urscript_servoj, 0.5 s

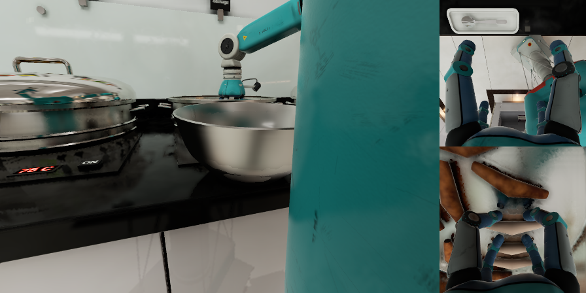R joints 106 104 -120 89 -71 73 88, 382 -608 896, 0 0 -100, 0 100 0, 46, tips 0 -30 123, 30 0 123, 0 30 123, -30 0 123. L joints 139 29 -94 64 -42 98 -28, 419 -1 1174, 0 0 -100, 0 -100 0, 126, tips 0 73 123, 73 0 123, 0 -73 123, -73 0 123. Torso joints 358. Camera 124 -81 992, 47 -82 -31, -87 -50 0
servoj([1.8534, 1.8145, -2.0880, 1.5617, -1.2406, 1.2754, 1.5380]) # right
rq_move(162) # right
set_thumb([0.000, -0.030, 0.123]) # right
set_index([0.030, 0.000, 0.123]) # right
set_middle([0.000, 0.030, 0.123]) # right
set_ring([-0.030, 0.000, 0.123]) # right
servoj([2.4179, 0.5129, -1.6423, 1.1252, -0.7346, 1.7073, -0.4853]) # left
rq_move(0) # left
set_thumb([0.000, 0.073, 0.123]) # left
set_index([0.073, 0.000, 0.123]) # left
set_middle([0.000, -0.073, 0.123]) # left
set_ring([-0.073, 0.000, 0.123]) # left
set_torso([0.358])

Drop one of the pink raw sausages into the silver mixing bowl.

servoj([1.8382, 1.8099, -2.0925, 1.5623, -1.2389, 1.2542, 1.5363]) # right
rq_move(176) # right
set_thumb([0.000, -0.028, 0.123]) # right
set_index([0.027, 0.000, 0.123]) # right
set_middle([0.000, 0.027, 0.123]) # right
set_ring([-0.027, 0.000, 0.123]) # right
